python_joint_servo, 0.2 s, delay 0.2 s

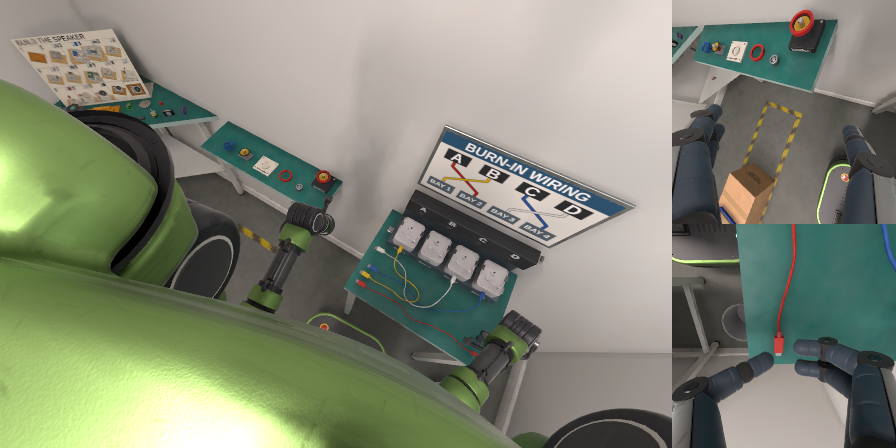R joints 28 -11 90 -22 -105 -31, 290 -381 45, 11 -8 -99, 99 6 10, 19, tips 0 -19 130, 12 17 130, -12 17 130. L joints 4 -22 117 11 -71 81, 416 290 181, 37 51 -77, 19 -86 -48, 126, tips 0 75 145, 12 -74 147, -12 -74 147. Torso joints 814. Base. Camera 86 27 998, 38 20 -90, 46 -89 0
right.servo_j([0.493, -0.200, 1.565, -0.375, -1.836, -0.534])
right.gripper.move(0.019)
right.move_thumb(0.000, -0.019, 0.130)
right.move_index(0.012, 0.017, 0.130)
right.move_middle(-0.012, 0.017, 0.130)
left.servo_j([0.066, -0.385, 2.046, 0.196, -1.248, 1.415])
left.gripper.move(0.126)
left.move_thumb(0.000, 0.075, 0.145)
left.move_index(0.012, -0.074, 0.147)
left.move_middle(-0.012, -0.074, 0.147)
torso.move(0.814)
base.move(0.000, 0.000, 0.000)

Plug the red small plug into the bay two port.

right.servo_j([0.510, -0.180, 1.536, -0.380, -1.851, -0.536])
right.move_thumb(0.000, -0.019, 0.129)
right.move_middle(-0.012, 0.018, 0.131)
left.servo_j([0.065, -0.385, 2.046, 0.195, -1.248, 1.416])
